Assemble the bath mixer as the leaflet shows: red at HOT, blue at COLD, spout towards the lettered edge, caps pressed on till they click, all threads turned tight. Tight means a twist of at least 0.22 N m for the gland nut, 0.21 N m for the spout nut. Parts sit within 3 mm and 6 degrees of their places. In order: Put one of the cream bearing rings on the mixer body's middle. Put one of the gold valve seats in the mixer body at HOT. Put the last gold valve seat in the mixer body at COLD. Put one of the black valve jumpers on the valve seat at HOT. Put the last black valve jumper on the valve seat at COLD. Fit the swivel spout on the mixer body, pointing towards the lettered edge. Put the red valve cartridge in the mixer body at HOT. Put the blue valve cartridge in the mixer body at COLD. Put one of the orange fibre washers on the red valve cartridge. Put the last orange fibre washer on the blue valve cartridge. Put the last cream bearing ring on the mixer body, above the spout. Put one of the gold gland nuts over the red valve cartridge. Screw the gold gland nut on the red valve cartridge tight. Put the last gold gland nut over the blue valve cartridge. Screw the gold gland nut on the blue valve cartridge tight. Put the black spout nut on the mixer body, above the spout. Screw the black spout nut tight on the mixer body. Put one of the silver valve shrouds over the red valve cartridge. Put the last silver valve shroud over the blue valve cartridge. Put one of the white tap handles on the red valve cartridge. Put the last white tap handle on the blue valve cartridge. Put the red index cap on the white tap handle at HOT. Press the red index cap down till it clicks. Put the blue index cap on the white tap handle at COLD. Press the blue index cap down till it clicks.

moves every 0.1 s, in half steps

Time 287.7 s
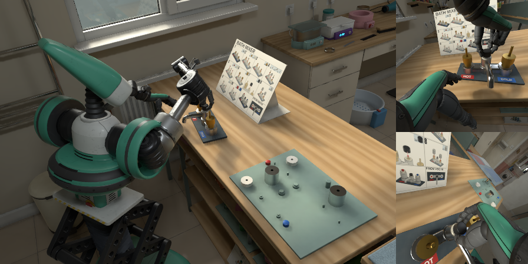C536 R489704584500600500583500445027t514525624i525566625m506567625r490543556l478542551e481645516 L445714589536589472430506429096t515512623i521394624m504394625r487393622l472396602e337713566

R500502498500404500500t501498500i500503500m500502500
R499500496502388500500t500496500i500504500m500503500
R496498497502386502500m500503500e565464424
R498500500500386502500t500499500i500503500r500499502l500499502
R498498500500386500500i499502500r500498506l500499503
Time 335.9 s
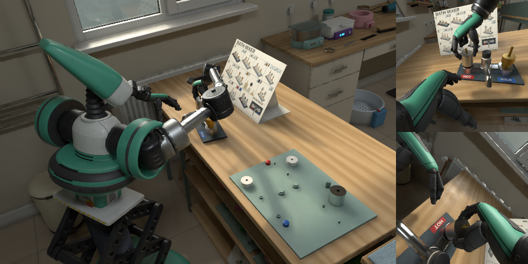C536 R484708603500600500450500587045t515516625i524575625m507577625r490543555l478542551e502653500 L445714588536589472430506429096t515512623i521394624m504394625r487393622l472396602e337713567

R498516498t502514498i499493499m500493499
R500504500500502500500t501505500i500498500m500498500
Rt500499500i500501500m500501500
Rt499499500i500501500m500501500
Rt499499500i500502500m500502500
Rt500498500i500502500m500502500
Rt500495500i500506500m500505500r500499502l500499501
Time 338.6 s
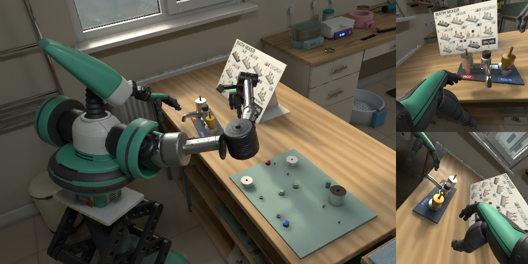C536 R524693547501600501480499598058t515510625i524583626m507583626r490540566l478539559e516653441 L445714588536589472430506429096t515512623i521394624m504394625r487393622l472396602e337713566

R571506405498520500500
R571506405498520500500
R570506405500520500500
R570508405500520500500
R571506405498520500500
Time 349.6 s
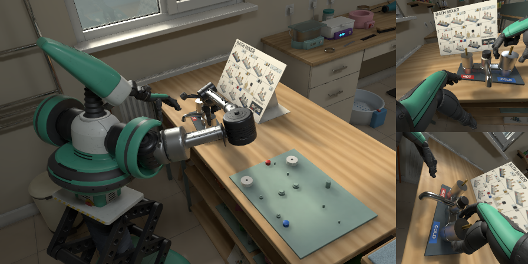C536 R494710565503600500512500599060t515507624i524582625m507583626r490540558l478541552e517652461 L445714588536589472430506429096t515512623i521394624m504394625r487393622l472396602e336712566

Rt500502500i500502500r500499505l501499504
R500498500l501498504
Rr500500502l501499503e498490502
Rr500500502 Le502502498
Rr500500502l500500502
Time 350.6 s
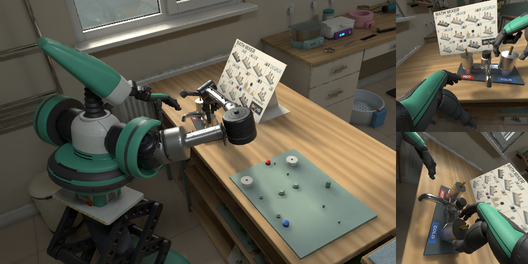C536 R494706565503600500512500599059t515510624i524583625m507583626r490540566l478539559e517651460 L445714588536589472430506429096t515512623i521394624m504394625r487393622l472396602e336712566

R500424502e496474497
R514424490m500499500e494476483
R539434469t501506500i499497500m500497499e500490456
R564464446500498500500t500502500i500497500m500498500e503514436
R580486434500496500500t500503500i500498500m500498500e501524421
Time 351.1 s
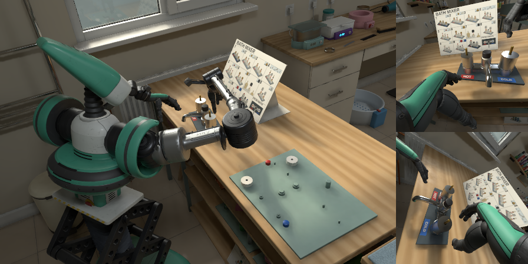C536 R503691558503600501511499599053t515513624i524581625m506581625r490540566l478539559e516649453 L445714589536589472430506429096t515512623i521394624m504394625r487393622l472396602e336712566

R584512429t500509500i500495500m500495500r500501498l501501499
R586522429500496502500t500502500i500499500m500499500r500500501l501500500
R586522429500494502500t501508499i500495500m500496499r500500499l500500499
R586522429t500497500i500501500m500501500r500500501l500500501
R586520429498494500500
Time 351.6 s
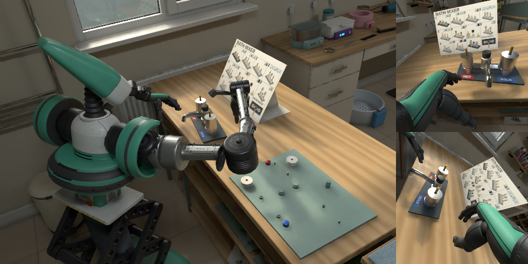C536 R524697540502600501507499600045t515518624i524578625m506578625r490540565l479539559e514657434 L445714588536589472430506429096t515512623i521394624m504394625r487393622l472396602e336712566

R584520429498494500500
R586522429500494500500
R586522429500494500500t500499500
R586520429
R585520427498496502500
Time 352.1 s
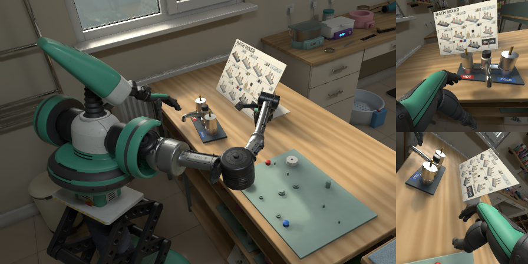C536 R546702522502600501502499600049t515515624i524579625m506579625r490541566l479539560e511662424 L445714588536589472430506429096t515512623i521394624m504394625r487393622l472396602e336712566

R585522427498496502500
R586524429500494500500
R584526431500494500500
R580530434
R564536446498498500500
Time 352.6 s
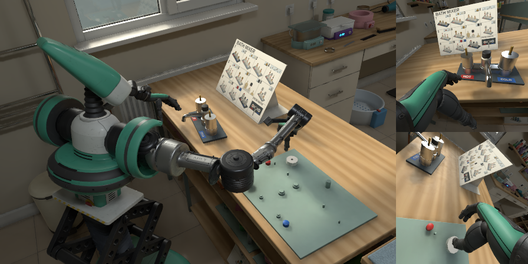C536 R566709505500600501497499600049t515515624i524579625m506579625r490541566l479539560e510663422 L445714588536589472430506429096t515512623i521394624m504394625r487393622l472396602e336712566

R546542460498498500500
R527542477
R512538489
R502528498
R498514500
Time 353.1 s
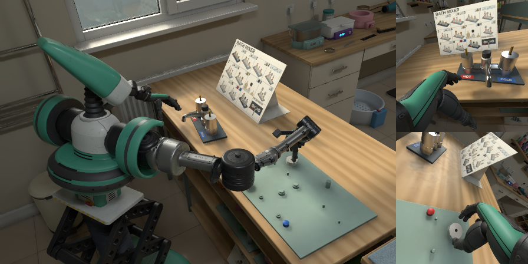C536 R571718501500600500496500600049t515515624i524579625m506579625r490541566l479539560e511664424 L445714588536589472430506429096t515512623i521394624m504394625r487393622l472396602e336712566

hold
hold
hold
R504506501
R506516501
R504528501
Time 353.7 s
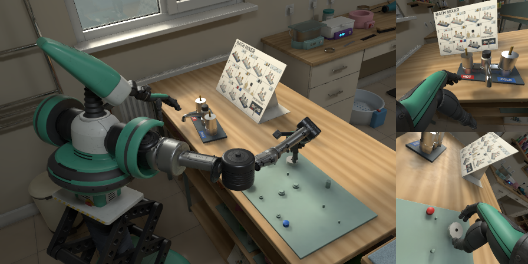C536 R571720501500600500497500600049t515515624i524579625m506579625r490541566l479539560e511664425 L445714588536589472430506429096t515512623i521394624m504394625r487393622l472396602e336712566

R500534500t500503500i500497500m500497500
R500528498t500505500i500495500m500495500
R500518498t500505500i500495500
R500506500t500505500i500495500m500495500
R498502502500502500500t500504500i500495500m500495500
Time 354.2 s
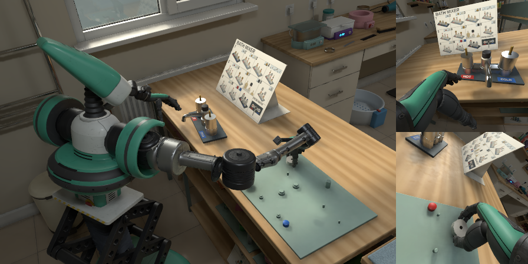C536 R572725501500600500497500600039t515519625i524574625m506574625r490541566l479539560e511664425 L445714588536589472430506429096t515512623i521394624m504394625r487393622l472396602e336712566

Rt500499500i500495500m500495500
R500500500500500500500t500501500i500499500m500499500
Rt501509498i500498499m500498499r500500499l500500499
R500500498500498500500t501517497i499495499m500496498r500500497l500500497
Rt502520496i499492499m500493498l501500497
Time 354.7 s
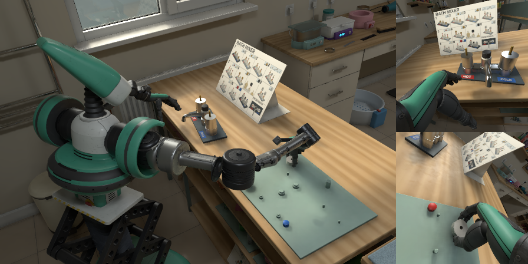C536 R572726501500600500497500600036t515521624i524572625m506572625r490541565l479539558e511664425 L445714588536589472430506429096t515512623i521394624m504394625r487393622l472396602e336712566

Rt501517496i499492498r500500497
Rt501517496i499490498m499491497r500500497l501501498
Rl501500498
Rr500500497l500500498
Rl500500498
Rm500491498r500501497l500500498
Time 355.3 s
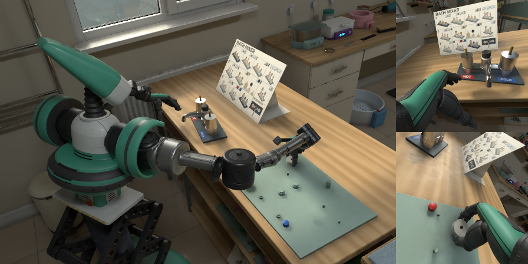C536 R572726501500600500496500600035t515522624i524571625m506572625r490540559l479540554e511664425 L445714588536589472430506429096t515512623i521394624m504394625r487393622l472396602e336712566

hold
R498500500r500501498l500501498
hold
hold
R500486500r499501499l500501499
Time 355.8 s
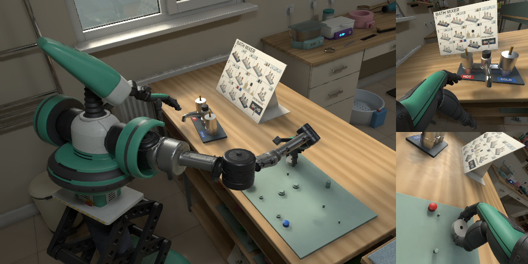C536 R571725501500600500496500600035t515521624i524571625m506571625r490541557l479541552e511664425 L445714588536589472430506429096t515512623i521394624m504394625r487393622l472396602e336712566

R497472504
R490458515502498500500
R476454527500496500500
R457452549500494500500
R440456567500494500500
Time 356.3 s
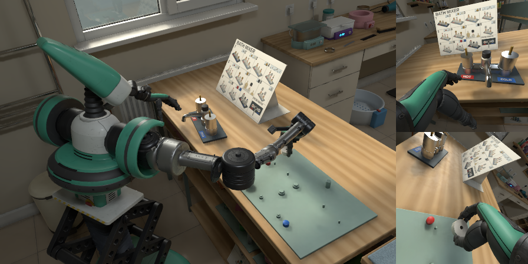C536 R566715508500600500494500600035t515521624i524571625m506571625r490542556l478541551e511664425 L445714588536589472430506429096t515512623i521394624m504394625r487393622l472396602e336712566

R430460581500490500500
R426466587500490500500
R423468590500488500500
R421470588502488502500
R421468588502486502500e516486547
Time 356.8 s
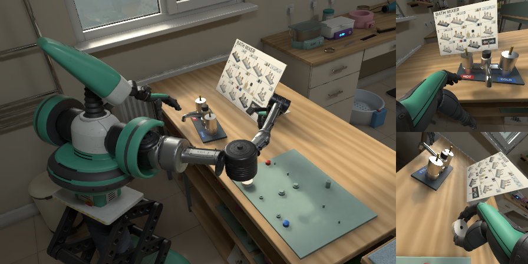C536 R547707529500600500484500599035t515521624i524571625m506571625r490542556l478541551e514662432 L445714588536589472430506429096t515512623i521394624m504394625r487393622l472396602e336712566

R421470588500486500500e513482550
R423468588500486500500e514478560
R421470588500486500500e511480564
R423468588500486500500e509480570
R423470588500484500500e504480571
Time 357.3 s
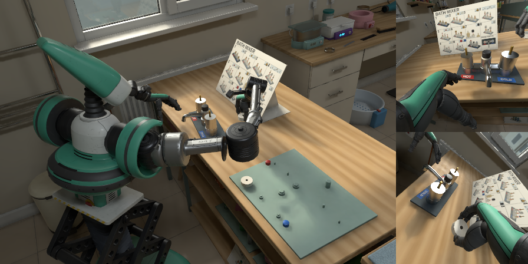C536 R528700552500600499472501596035t515521624i524571625m506571625r490542556l478541551e517657447 L445714588536589472430506429096t515512623i521394624m504394625r487393622l472396602e336712566

R424470586502484500500e501476579
R422470586502486500500
R423468588500486500500
R423468588500486500500
R423470588502486500500
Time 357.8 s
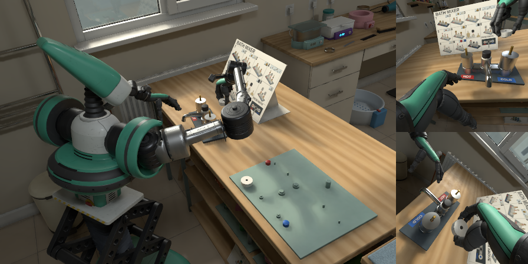C536 R509692574500600499460501592035t515521624i524571625m506571625r490542556l478541551e516652468 L445714588536589472430506429096t515512623i521394624m504394625r487393622l472396602e336712566

R422470586502488500500e472478587
R423470588500490500500
R423468588500490500500
R426480583502492500500
R433488576502492500500
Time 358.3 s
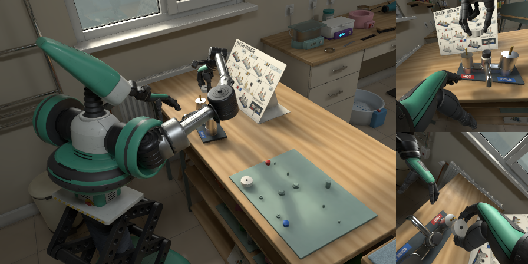C536 R490686596500600499452501588035t515521624i524571625m506571625r490542556l478541551e506648491 L445714588536589472430506429096t515512623i521394624m504394625r487393622l472396602e336712566

R450506558
R467522538502496500500e475506539
R485532518
R495528505
R500518500
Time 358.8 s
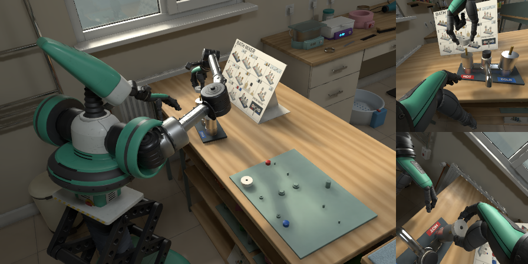C536 R484691603500600499450500586035t515521624i524571625m506571625r490542556l478541551e500650500 L445714588536589472430506429096t515512623i521394624m504394625r487393622l472396602e336712566

R500506498
hold
hold
hold
R500502500499500496500
R498504500499500494500
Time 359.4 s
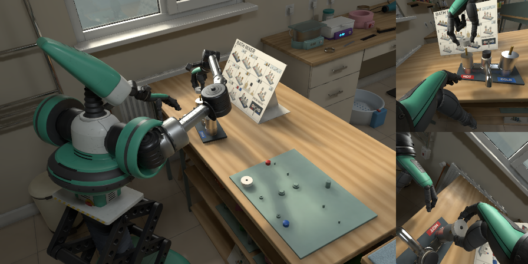C536 R484692603500600499450501587035t515521624i524571625m506571625r490542556l478541551e501650500 L445714588536589472430506429096t515512623i521394624m504394625r487393622l472396602e336712566

R498508502
R500512500
R500516500
R500516498
R498512500
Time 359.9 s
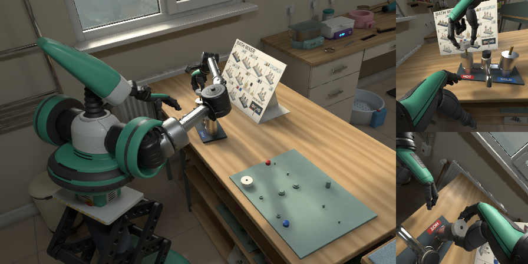C536 R484695603502600499450502587035t515521624i524571625m506571625r490542556l478541551e501651500 L445714588536589472430506429096t515512623i521394624m504394625r487393622l472396602e336712566

hold
hold
hold
R500500498
R500492498
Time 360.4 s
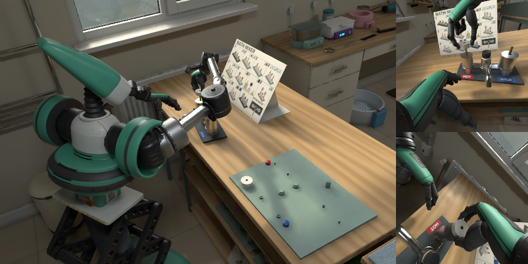C536 R484695603502600499450502587035t514521624i524571625m506571625r490542556l478541551e501651500 L445714588536589472430506429096t515512623i521394624m504394625r487393622l472396602e336712566

R500492500
hold
hold
hold
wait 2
R498502498
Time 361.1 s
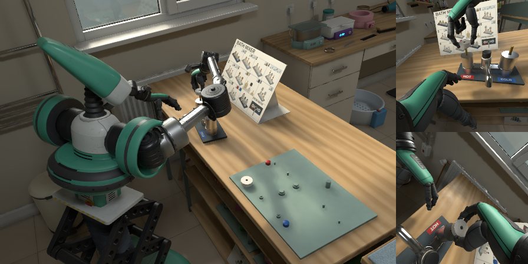C536 R484694603502600499450502587035t514521624i524571625m506571625r490542556l478541551e500651500 L445714588536589472430506429096t515512623i521394624m504394625r487393622l472396602e336712566

R498506498
R498512498t502517497i498491498m501491497r500501499
R500510500
R500506500
hold
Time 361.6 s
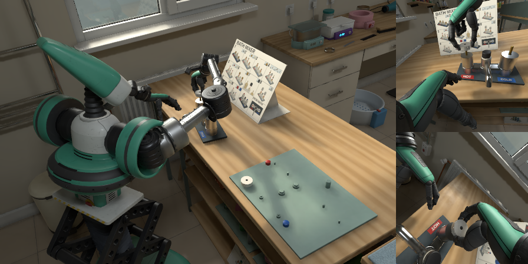C536 R483696603502600499450502587035t515521625i524571625m507571625r490543556l478541551e501652500 L445714588536589472430506429096t515512623i521394624m504394625r487393622l472396602e336712566

hold
hold
hold
R500508500
R500518500
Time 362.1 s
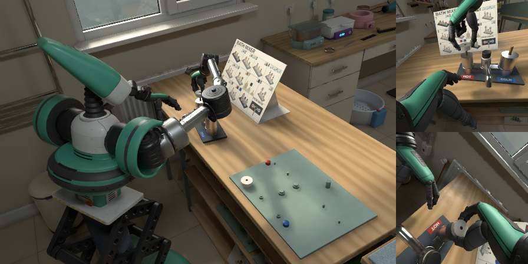C536 R483697603502600499450502587035t515521625i524571625m507571625r490543556l478541551e501652500 L445714588536589472430506429096t515512623i521394624m504394625r487393622l472396602e336712566

R500526498e502506498
R500526498e502504498
R500522500
R500516500t501514498i499493499m500494498
R500506500t500505499i500498499m500498499
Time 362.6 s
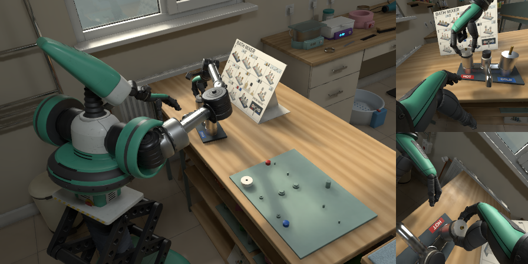C536 R484702603502600499450502586035t515520625i524571625m507571625r490543556l478541551e501654500 L445714588536589472430506429096t515512623i521394624m504394625r487393622l472396602e336712566

R500500500500502500500t500499500i500501500m500501500
Rt500499500i500502500m500501500
Rt500498500i500502500m500502500
Rt500498500i500502500m500502500
Rt500495500i500505500m500506500r500499501l500499501
Ri500506500m500506500r500499502l501498503
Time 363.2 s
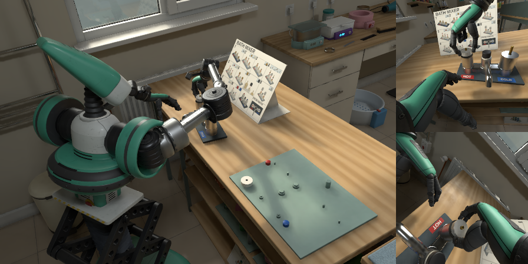C536 R484703603502600499451502587043t515517625i524575625m507575625r490543556l478541551e501654500 L445714588536589472430506429096t515512623i521394624m504394625r487393622l472396602e336712566

Rr500498506l501498505
Rt500499500m499502500r500499504
R500494498r500498504
R500476498r500498503l500500502
R501454494t500501500r500499503
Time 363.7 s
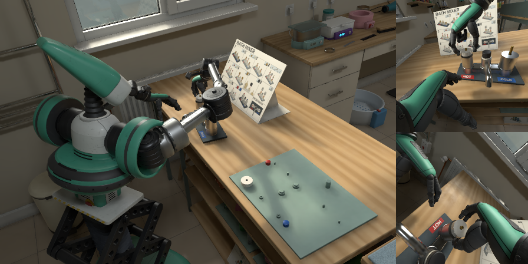C536 R484701603502600499451502587051t515514625i524579625m506579625r490540562l479539556e501653500 L445714588536589472430506429096t515512623i521394624m504394625r487393622l472396602e336712566

R507440477500504500500l500500502
R515442452500506500500r500500502
R527460419500508500500r500500502l501500502e546472417
R532482395500510500500r500501501e553482394
R536498384500512500500r500501501e550492382
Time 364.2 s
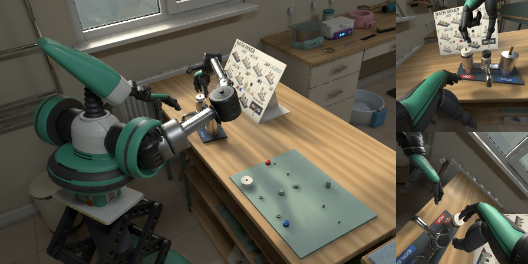C536 R488690588503600499455502590050t515514625i524579625m506579625r490539566l479539559e509647485 L445714588536589472430506429096t515512623i521394624m504394625r487393622l472396602e336712566

R536502384500514502500e541500380
R536506384500514502500
R536508384498514502500
R536508384498516502500
R536508384498518502500
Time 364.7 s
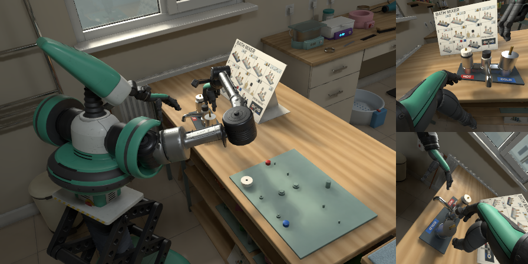C536 R497692560502600500467501594050t515514625i524579625m506579625r490540566l479539559e517650455 L445714588536589472430506429096t515512623i521394624m504394625r487393622l472396602e336712566

R536506384500518502500
R536506386500518500500
R538508386498518500500
R538508386498518502500
R538508384498518502500
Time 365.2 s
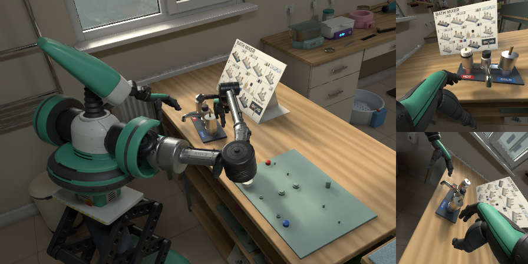C536 R506694531501600501483500598050t515514625i524579625m506579625r490540566l479539559e511661425 L445714588536589472430506429096t515512623i521394624m504394625r487393622l472396602e336712566

R538506384498518500500e441554401
R538506384498518500500e435558410
R538506384498516502500
R538508384498516502500
R538510384498516502500
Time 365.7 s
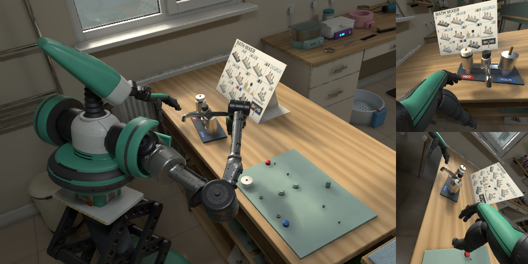C536 R515695502501600501497499600050t515514625i524579625m506579625r490540566l479539559e494674402 L445714588536589472430506429096t515512623i521394624m504394625r487393622l472396602e336712566

R536518386498516502500e418548447
R535530392498514500500
R530556411498512500500
R523578433498510502500
R513580461498508502500e452518481
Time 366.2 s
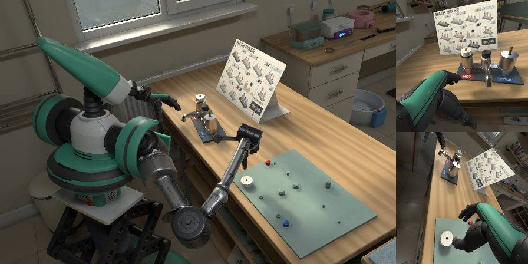C536 R523706479500600501509499600050t515514625i524579625m506579625r490540566l479539559e475683391 L445714588536589472430506429096t515512623i521394624m504394625r487393622l472396602e336712565

R507570481e467518489
R501554494500502498500
R500538498
R498522500
hold
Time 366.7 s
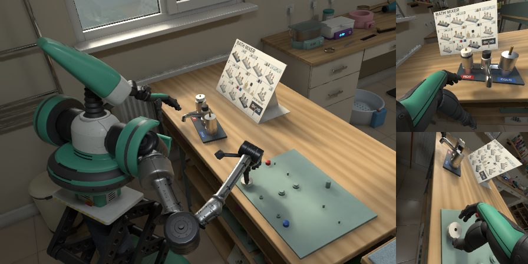C536 R524719476500600501511499599050t515514625i524579625m506579625r490540566l479539559e470686390 L445714588536589472430506429096t515512623i521394624m504394625r487393622l472396602e336712566

R500500500
hold
hold
R500504500
R500512502
R500522502
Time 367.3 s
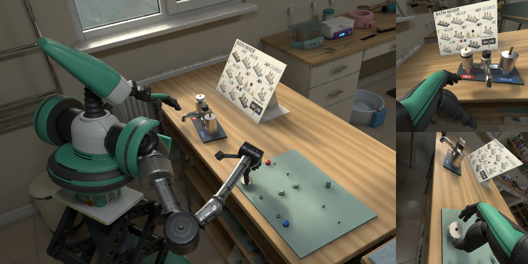C536 R524720476500600500511500599050t515514625i524579625m506579625r490540566l479539559e469686390 L445714588536589472430506429096t515512623i521394624m504394625r487393622l472396602e336712566

R500528502i500499500
R500528500t500505500i500495500m500495500
R500520500
R500512498500502500500t500505500i500495500m500495500
Rt500505499i500495500m500495500
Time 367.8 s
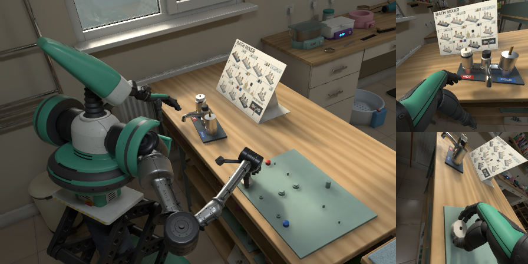C536 R524726477500600500512500599041t515519625i524574625m506575625r490540566l479539559e469685389 L445714588536589472430506429096t515512623i521394624m504394625r487393622l472396602e336712566

R500500500t500505499i500495500m500495500
Rt500500499i499500500m500495500
Rt500504499i499498499m500499499
Rt501512498i499495499m500497498r500500498l500500498
Rt501517497i500493499m500495498r500500497
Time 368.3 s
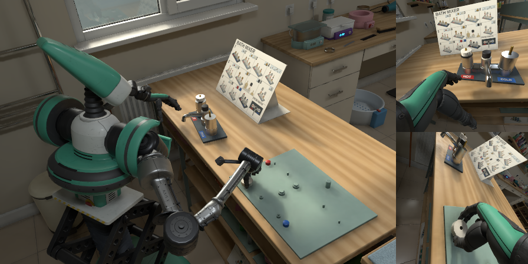C536 R524726477500600500512500599037t515520624i523572625m506572625r490540566l479539559e469685389 L445714588536589472430506429096t515512623i521394624m504394625r487393622l472396602e336712566

Rl501500497
Ri499492498m500493498r500500497
R500496500i499491498m500492498r500500497l501501498
R500484500t501515497l500500498e502504502
R497470504t501516497r500500497l500500498e507502505
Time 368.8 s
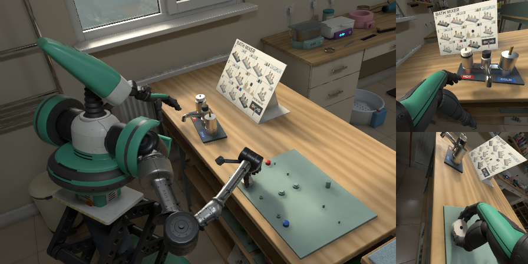C536 R524725477500600500512500599035t515522624i524571625m506572625r490540561l479540555e469686389 L445714588536589472430506429096t515512623i521394624m504394625r487393622l472396602e336712566

R494460515l500500498e515498506
R488454531r500501497l500501498e527494510
R480450556500498502500t501517496l500501498
R473450577
R467452594r500501498l500501499
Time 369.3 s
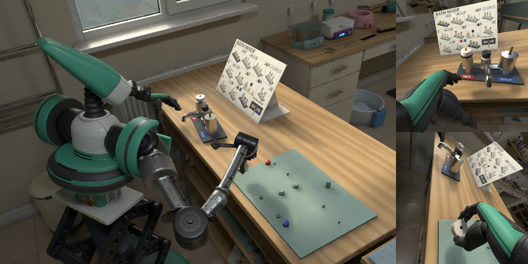C536 R520714487500600500511500599035t515522624i524572625m506572625r490541558l479541552e478683392 L445714588536589472430506429096t515512623i521394624m504394625r487393622l472396602e336712566

R464456602e585466546
R464458604e587464556
R464458604r499501499l500501499e586456564
R466458604e583450574
R464460604
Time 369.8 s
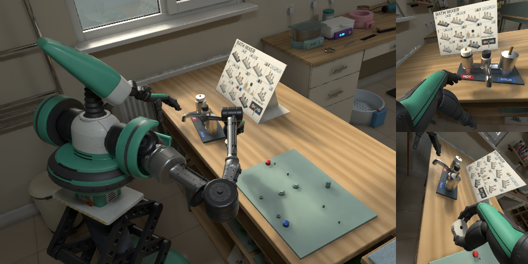C536 R512703513500600499512501599035t515522624i524572625m506572625r490542556l478542551e499672407 L445714588536589472430506429096t515512623i521394624m504394625r487393622l472396602e336712566

R464458604
R464460604
R464458604
R464458604
R464458604
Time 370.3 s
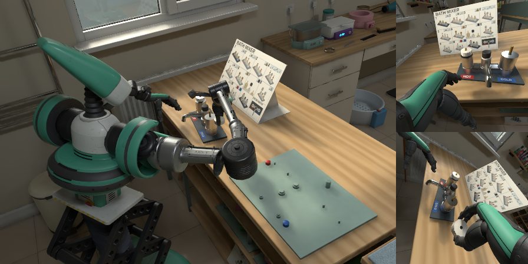C536 R503693539500600499512501599035t515522624i524572625m506572625r490542556l478542551e514657432 L445714588536589472430506429096t515512623i521394624m504394625r487393622l472396602e336712566

R466460602e516442607
R468468599e506448602
R472480587e498456589
R477502565
R486520543502498500500
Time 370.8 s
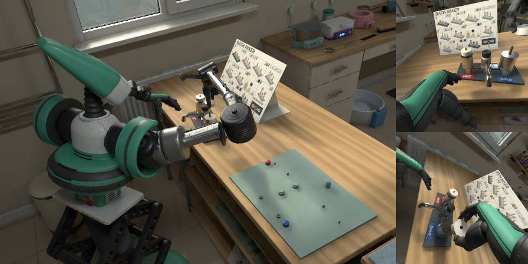C536 R495687562500600499512501599035t515522624i524572625m506572625r490542556l478542551e515645456 L445714588536589472430506429096t515512623i521394624m504394625r487393622l472396602e336712566

R495528520
R499528504
R500516498
hold
hold
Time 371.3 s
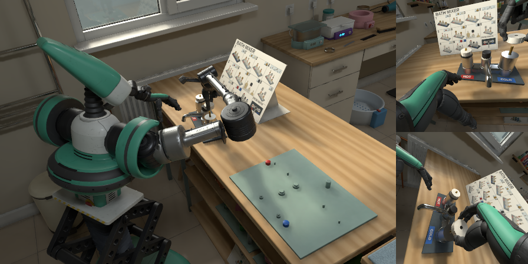C536 R494692564500600500511500599035t515522624i524572625m506572625r490542556l478542551e516646458 L445714588536589472430506429096t515512623i521394624m504394625r487393622l472396602e336712566

Rt502516496m500492497r500501500
R500502500
R502504500
R500508500
R500512500
